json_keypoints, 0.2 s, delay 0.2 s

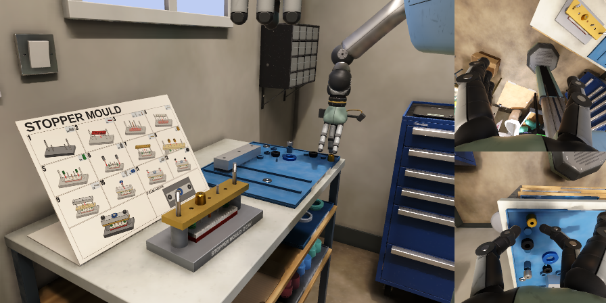R 167 -573 57, 2 6 -100, 28 96 6, 31, tips 0 -25 145, 23 102 129, 0 24 146, -23 103 129. L 373 239 446, 0 0 -100, 0 -100 0, 126, tips 0 76 145, 23 -74 147, 0 -74 147, -23 -74 147. Base. Camera 355 640 418, 15 -94 -31, -99 -15 1
{"right": {"points": [164.8, -579.6, 176.9, 159.6, -597.5, 55.6, 174.1, -548.4, 58.6], "thumb": [0.0, -25.4, 144.8], "index": [23.0, 102.4, 128.9], "middle": [0.0, 23.6, 146.4], "ring": [-23.0, 102.7, 129.1]}, "left": {"points": [372.8, 238.9, 566.3, 372.6, 165.9, 446.3, 372.5, 312.0, 446.4], "thumb": [0.0, 75.7, 144.9], "index": [23.0, -74.0, 146.6], "middle": [0.0, -74.0, 146.6], "ring": [-23.0, -74.0, 146.6]}, "base": [0.0, 0.0, 0.000]}

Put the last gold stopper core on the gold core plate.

{"right": {"points": [164.7, -577.7, 176.9, 159.5, -595.4, 55.6, 174.0, -546.5, 58.6], "thumb": [0.0, -25.6, 144.8], "index": [23.0, 101.7, 129.6], "middle": [0.0, 23.4, 146.3], "ring": [-23.0, 102.8, 129.4]}, "left": {"points": [372.7, 239.1, 566.3, 372.5, 166.1, 446.3, 372.4, 312.2, 446.4]}, "base": [0.1, 0.2, 0.000]}
